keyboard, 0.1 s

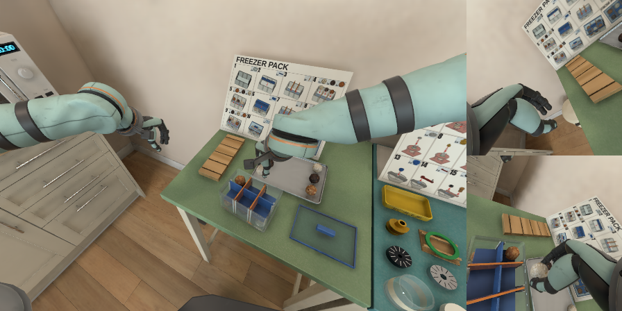R 69 376 308, 2 100 -8, -19 8 98, 16, tips 12 20 105, 13 59 106, 5 37 57. L -217 348 382, 1 100 0, -19 1 -98, 18, tips 12 -24 105, 20 -54 105, 6 -55 105. Base. Camera 500, -2 72 69, 100 2 0

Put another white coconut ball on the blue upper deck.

R> a5 f2 s6 x15
